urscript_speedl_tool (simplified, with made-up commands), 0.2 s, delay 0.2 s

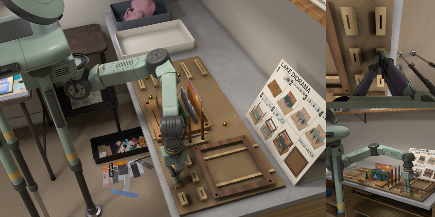R -47 1072 916, -1 100 0, -97 -1 -25, 2. Base. Camera 1126, -6 63 77, 100 9 0

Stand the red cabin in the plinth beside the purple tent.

speedl(in_tool([-0.001, -0.001, -0.047, 0.00, 0.00, 0.00]), a=5)
rq_move(255)
set_base([0.000, 0.000, 0.00])
